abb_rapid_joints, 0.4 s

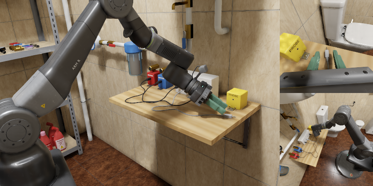R joints -5 56 65 110 -50 105, 740 -83 37, 47 -68 -56, -82 -57 0, 36. Torso joints 345. Base. Camera 102 -662 445, 43 83 -37, 87 -49 -8
MoveAbsJ [-4.7,56.2,65.5,109.7,-49.8,105.2], vmax, fine, tool0;
g_MoveTo 36.0;
Set_torso [345.1];
Set_base [0.0,0.0,0.0];

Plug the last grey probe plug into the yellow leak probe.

MoveAbsJ [-3.5,58.5,64.2,108.3,-48.0,105.9], vmax, fine, tool0;
